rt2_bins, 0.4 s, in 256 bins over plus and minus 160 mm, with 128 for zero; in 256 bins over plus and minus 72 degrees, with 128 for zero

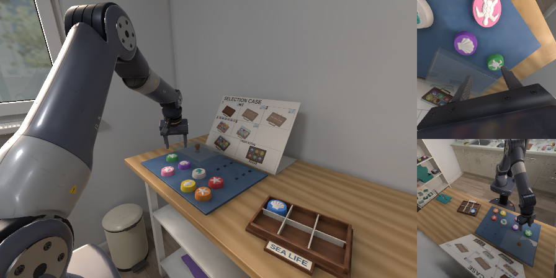R 538 406 93, 20 29 -94, -82 57 0, 66. Base. Camera 142 -275 388, 61 72 -33, 75 -66 -3

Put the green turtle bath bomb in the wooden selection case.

0 126 159 115 128 128 128 102 128 128 128
